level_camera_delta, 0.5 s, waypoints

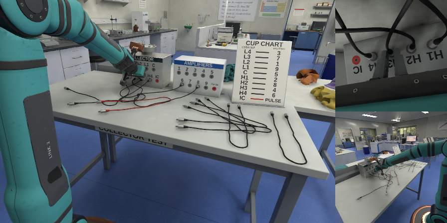R -133 310 1069, 29 59 75, -93 0 36, 13. Camera 364, 1 43 90, 100 -3 0

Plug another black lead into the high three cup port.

R501500499500500500515
